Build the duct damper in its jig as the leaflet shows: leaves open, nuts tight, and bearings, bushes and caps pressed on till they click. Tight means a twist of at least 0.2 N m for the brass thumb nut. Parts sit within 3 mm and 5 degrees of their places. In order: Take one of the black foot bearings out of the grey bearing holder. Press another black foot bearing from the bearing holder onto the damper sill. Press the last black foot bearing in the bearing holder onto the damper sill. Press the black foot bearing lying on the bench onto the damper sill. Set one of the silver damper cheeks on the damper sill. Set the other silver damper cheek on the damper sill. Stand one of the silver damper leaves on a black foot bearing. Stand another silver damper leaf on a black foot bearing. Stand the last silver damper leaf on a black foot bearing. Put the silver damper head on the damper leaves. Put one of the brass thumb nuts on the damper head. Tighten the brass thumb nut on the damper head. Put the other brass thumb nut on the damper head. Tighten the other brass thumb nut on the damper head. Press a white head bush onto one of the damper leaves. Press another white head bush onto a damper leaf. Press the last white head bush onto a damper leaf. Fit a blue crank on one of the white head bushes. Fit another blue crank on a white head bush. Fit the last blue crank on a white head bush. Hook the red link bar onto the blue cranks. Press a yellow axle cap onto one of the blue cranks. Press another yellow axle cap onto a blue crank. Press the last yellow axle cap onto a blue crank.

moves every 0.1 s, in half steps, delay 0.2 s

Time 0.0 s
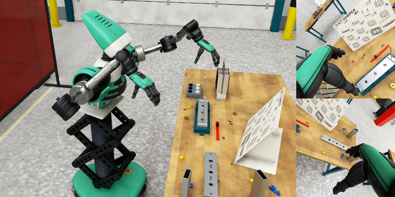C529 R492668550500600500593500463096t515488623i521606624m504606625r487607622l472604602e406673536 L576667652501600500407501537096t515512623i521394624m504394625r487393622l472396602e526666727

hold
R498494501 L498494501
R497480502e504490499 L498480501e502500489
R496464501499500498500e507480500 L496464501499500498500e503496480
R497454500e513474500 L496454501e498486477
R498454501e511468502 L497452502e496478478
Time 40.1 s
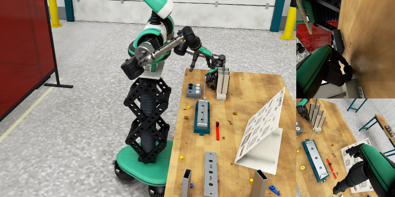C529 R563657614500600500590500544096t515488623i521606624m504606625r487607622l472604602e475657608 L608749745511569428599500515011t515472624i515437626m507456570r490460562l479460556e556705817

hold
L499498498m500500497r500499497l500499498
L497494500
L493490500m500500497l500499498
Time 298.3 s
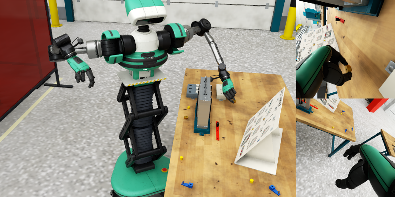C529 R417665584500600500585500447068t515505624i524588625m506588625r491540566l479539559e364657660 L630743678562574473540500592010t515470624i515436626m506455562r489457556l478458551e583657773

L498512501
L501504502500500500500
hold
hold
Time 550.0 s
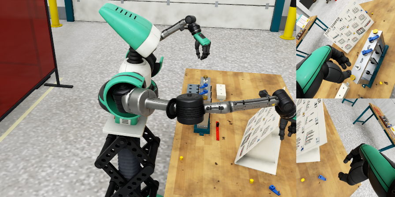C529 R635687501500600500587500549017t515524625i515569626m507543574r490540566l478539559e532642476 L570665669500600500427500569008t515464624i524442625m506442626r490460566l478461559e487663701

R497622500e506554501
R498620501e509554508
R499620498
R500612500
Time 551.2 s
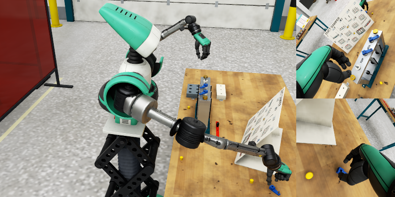C529 R635742500500600500588500548017t515524625i515569626m507543574r490540566l478539559e535667482 L570665669500600500427500569008t515464624i524442625m506442626r490460566l478461559e487663701

hold
hold
hold
R499498498
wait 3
R500500500
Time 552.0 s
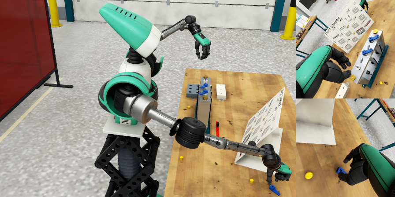C529 R635741500500600500588500548017t515524625i515569626m507543574r490540566l478539559e535667482 L570665669500600500427500569008t515464624i524442625m506442626r490460566l478461559e487663701

R499502498502498499500
R499504496
R498508494502498499500
R498510497502498499500
R499510498
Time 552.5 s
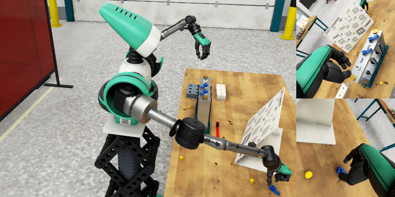C529 R635742500501600501587499549017t515524625i515569626m507543574r490540566l478539559e535669482 L570665669500600500427500569008t515464624i524442625m506442626r490460566l478461559e487663701

R500510500
R500510500
R500510500
R500510500
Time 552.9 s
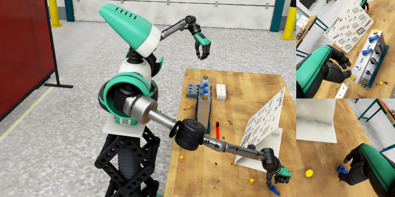C529 R634745499501600501587499550017t515524625i515569626m507543574r490540566l478539559e535670483 L570665669500600500427500569008t515464624i524442625m506442626r490460566l478461559e487663701

R500512500
R499510498
R500510500
R500510497
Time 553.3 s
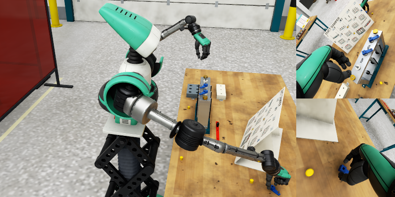C529 R634747499501600501587499550017t515524625i515569626m507543574r490540566l478539559e535672484 L570665669500600500427500569008t515464624i524442625m506442626r490460566l478461559e487663701

R502510496
R502510496
R500500500
Ri499502500
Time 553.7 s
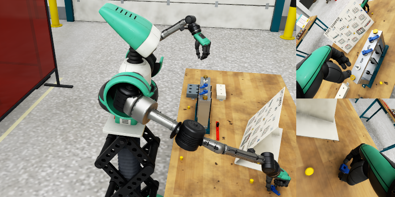C529 R635749499501600501587499550017t515524625i516568625m507543574r490540566l478539559e536674487 L570665669500600500427500569008t515464624i524442625m506442626r490460566l478461559e487663701

hold
hold
hold
hold
Rt500502500
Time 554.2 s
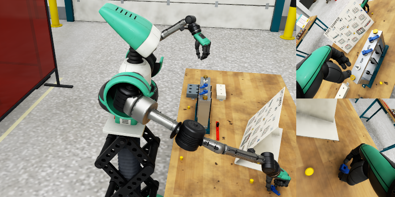C529 R635749499501600501587499550017t515524625i515569625m507543574r490540566l478539559e536673486 L570665669500600500427500569008t515464624i524442625m506442626r490460566l478461559e487663701

Rt500506500i500496500
hold
Rt500506500i500495500
Rt500505500i500495500
Rt500505500i501495500
Rt500505500i501495500
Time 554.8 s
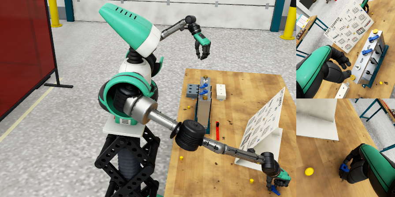C529 R635749499501600501587499550009t515531625i515565625m507543574r490540566l478539559e536673486 L570665669500600500427500569008t515464624i524442625m506442626r490460566l478461559e487663701

R500500500t500502499i500498499
Rt500506498i500494498m500500499r500500499l500500499
Rt501509497i501491497m500500497r500500497l501500497
hold
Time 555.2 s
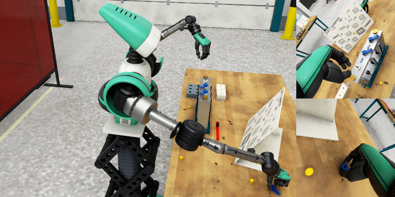C529 R635749499501600501587499550005t515533625i515563626m507543574r490540566l478539559e536673486 L570665669500600500427500569008t515464624i524442625m506442626r490460566l478461559e487663701

Rt501509497m500500497r500500497l501501497
Rm500500497r500500497
Rm500500497l500500498
Rm500500497r500500497l500500498
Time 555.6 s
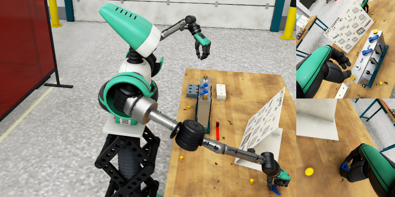C529 R635749499501600501587499550004t515534624i515563625m507544571r490540562l479540556e536673486 L570665669500600500427500569008t515464624i524442625m506442626r490460566l478461559e487663701

R500498500
Rm500500497r500501497l500501498
hold
Rm500500497r500501498l500501498
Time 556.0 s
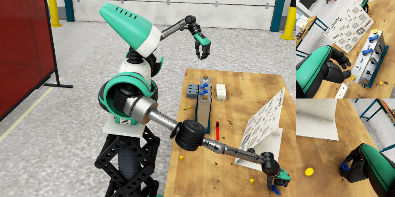C529 R635749499501600501587499550004t515534624i515563625m507544567r490540559l478540553e536673486 L570665669500600500427500569008t515464624i524442625m506442626r490460566l478461559e487663701

hold
hold
Rm500501499r500501499
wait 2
R499492498
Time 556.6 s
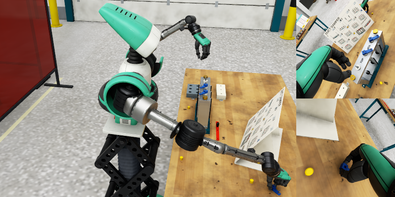C529 R635749499501600501587499550005t515534624i515563625m507545563r490542556l478541551e536673486 L570665669500600500427500569008t515464624i524442625m506442626r490460566l478461559e487663701

R499484498
R500468500500502500500
R498454504500504500500
R496432505500512500500
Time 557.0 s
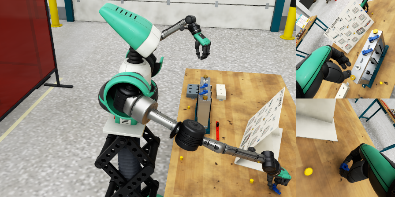C529 R635745499501600501587499549005t515534624i515563625m507545563r490542556l478541551e535671484 L571665669500600500427500569008t515464624i524442625m506442626r490460566l478461559e487663701

R493418510500518500500
R491404514500528500500e486414461
R488396517498534501500
R489390518498540501500
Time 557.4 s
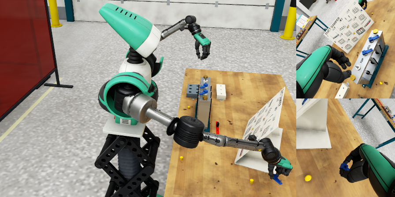C529 R634729501502600501593498538005t515534624i515563625m507545563r490542556l478541551e532657474 L571665669500600500427500569008t515464624i524442625m506442626r490460566l478461559e487663701

R488390521501542502500
R490388523501542502500e489416506
R488390521498542501500e490420513
R488392524498540501500e493428520
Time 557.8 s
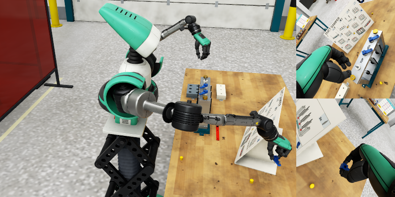C529 R631705505502600501600498509005t515534624i515563625m507545563r490542556l478541551e528638472 L570665669500600500427500569008t515464624i524442625m506442626r490460566l478461559e487663701

R484402532498540501500
R476420545498542501500
R470438560498542501500
R459462576500542503500
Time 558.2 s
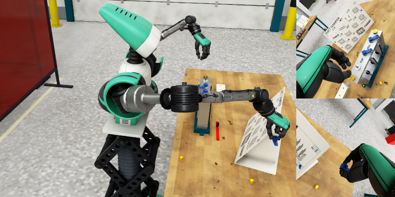C529 R627685512502600500598498479005t515534624i515563625m507545563r490542556l478541551e526624477 L570665669500600500427500569008t515464624i524442625m506442626r490460566l478461559e488663701

R452480589500542503500e515456559
R448492597498542501500
R446494601498540501500
R444498602500540503500
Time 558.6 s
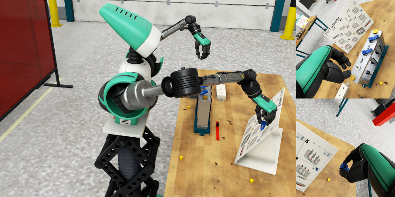C529 R617680529502600500587498451005t515534624i515563625m507545563r490542556l478541551e529615488 L570665669500600500427500569008t515464624i524442625m506442626r490460566l478461559e488663701

R446500598500538503500
R454500585500534503500e527506565
R462500569500528503500
R473500548501518502500
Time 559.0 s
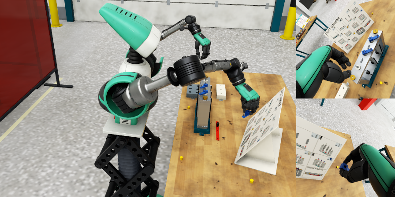C529 R604679551501600499568499427005t515534624i515563625m507545563r490542556l478541551e533613502 L570665670500600500427500569008t515464624i524442625m506442626r490460566l478461559e487663701

R484500529501510502500
R492500513
hold
hold
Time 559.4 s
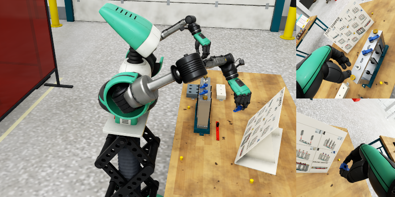C529 R601680556501600500563499422005t515534624i515563625m507545563r490542556l478541551e535614508 L570665669500600500427500569008t515464624i524442625m506442626r490460566l478461559e487663701

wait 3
B499502500
B498506500
B497510500
B496514500
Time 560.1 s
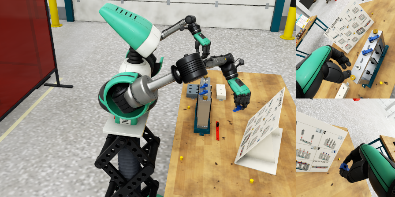C529 R601680557500600500563500423005t515534624i515563625m507545563r490542556l478541551e535614509 L570665670500600500427500569008t515464624i524442625m506442626r490460566l478461559e487663702

B494518500
B492522500
B491525500
B490529500
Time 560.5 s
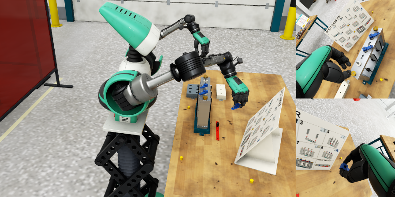C529 R600680563500600500563500423005t515534624i515563625m507545563r490542556l478541551e534614517 L569665677500600500427500569008t515464624i524442625m506442626r490460566l478461559e486663710

B489532500
B488535500
B488537500
B487540500
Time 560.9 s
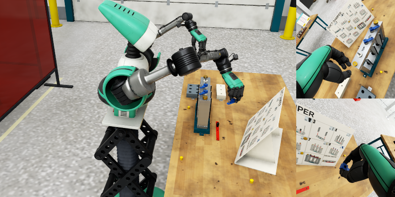C529 R598680577500600500563500423005t515534624i515563625m507545563r490542556l478541551e531614531 L567665690500600500427500569008t515464624i524442625m506442626r490460566l478461559e483663724

B486542500
B485543500
B485544500
B485546500
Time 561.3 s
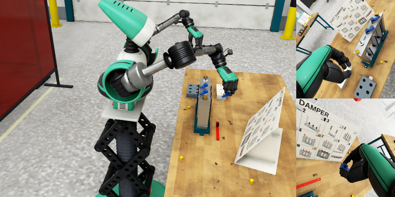C529 R595680595500600500563500423005t515534624i515563625m507545563r490542556l478541551e528614549 L564665708500600500427500569008t515464624i524442625m506442626r490460566l478461559e480663742

B485546500
B484546500
B484546500
B485545500
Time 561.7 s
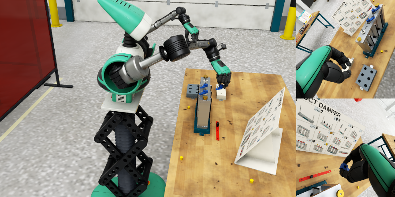C529 R591680615500600500563500423005t515534624i515563625m507545563r490542556l478541551e524614569 L560665728500600500427500569008t515464624i524442625m506442626r490460566l478461559e476663762

B486543500
B486542500
B486541500
B487538500
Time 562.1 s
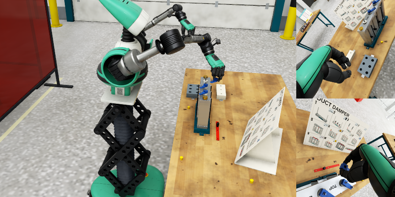C529 R587680635500600500563500423005t515534624i515563625m507545563r490542556l478541551e521614589 L556665748500600500427500569008t515464624i524442625m506442626r490460566l478461559e473663782

B488535500
B489533500
B490530500
B491527500
